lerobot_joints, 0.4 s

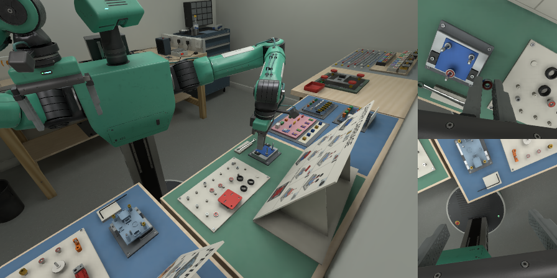R joints 125 46 -79 121 -49 106 -97, 363 -177 341, 0 0 -100, 0 -100 0, 110. L joints 120 72 -119 125 97 -84 80, 453 352 86, 0 -1 -100, 50 -87 1, 14. Torso joints 556. Camera 891 -115 556, -71 40 -58, 52 85 -5
{"right_j1.pos": 125.4, "right_j2.pos": 46.4, "right_j3.pos": -79.3, "right_j4.pos": 121.5, "right_j5.pos": -48.7, "right_j6.pos": 105.8, "right_j7.pos": -96.5, "right_grip.pos": 100, "left_j1.pos": 119.6, "left_j2.pos": 71.8, "left_j3.pos": -118.7, "left_j4.pos": 124.6, "left_j5.pos": 97.4, "left_j6.pos": -84.0, "left_j7.pos": 80.2, "left_grip.pos": 13, "t1.pos": 555.9}

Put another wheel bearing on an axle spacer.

{"right_j1.pos": 125.3, "right_j2.pos": 46.4, "right_j3.pos": -79.4, "right_j4.pos": 121.4, "right_j5.pos": -48.8, "right_j6.pos": 105.8, "right_j7.pos": -96.6, "right_grip.pos": 100, "left_j1.pos": 119.4, "left_j2.pos": 80.8, "left_j3.pos": -117.9, "left_j4.pos": 121.4, "left_j5.pos": 94.5, "left_j6.pos": -88.3, "left_j7.pos": 69.5, "left_grip.pos": 0, "t1.pos": 556.1}
